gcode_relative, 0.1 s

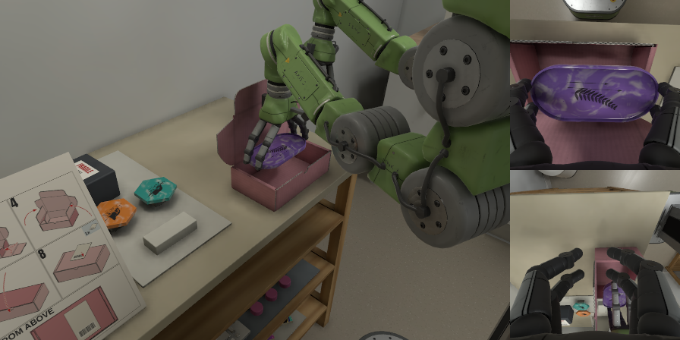R 567 -201 161, 1 24 -97, -100 0 -1, 34, tips 18 -25 146, 18 25 146, -18 25 147, -18 -25 146. L 498 18 101, 0 0 -100, 0 100 0, 126, tips 18 90 136, 18 -90 136, -18 -91 136, -18 90 136. Base. Camera -2 667 603, 54 -62 -57, -75 -67 1

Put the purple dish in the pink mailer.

T1 G91 G1 X0.0 Y0.0 Z0.0 A0.0 B0.0 C0.0 S34.2
T2 G91 G1 X1.2 Y-10.5 Z-13.9 A0.1 B0.1 C-0.5 S126.1
